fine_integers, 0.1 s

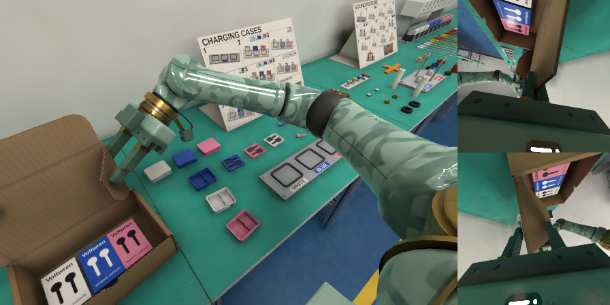R 531 -42 173, -11 85 -51, -99 -12 0, 46. L 527 124 195, 10 -85 -51, 99 12 0, 3. Base. Camera 189 -50 468, 57 -44 -69, -61 -79 0
53138,-4246,17344,-17089,15074,9688,4614,52723,12398,19546,14792,16677,-8439,270,0,0,0

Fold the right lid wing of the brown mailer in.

53404,-2129,17280,-17073,15086,9691,3411,52745,12375,19478,14767,16623,-8462,29,6,-6,1
